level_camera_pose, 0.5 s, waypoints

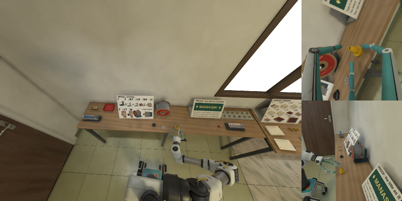R 289 1062 423, 28 42 86, -14 91 -40, 74, tips 0 -44 199, 37 21 199, -38 22 199. Base. Camera 1906, 0 79 61, 100 0 0
R572765356528542586486591460074t500500500i500500500m500500500 B500500500

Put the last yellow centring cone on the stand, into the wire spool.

R576774367528542586487591460074i501501500
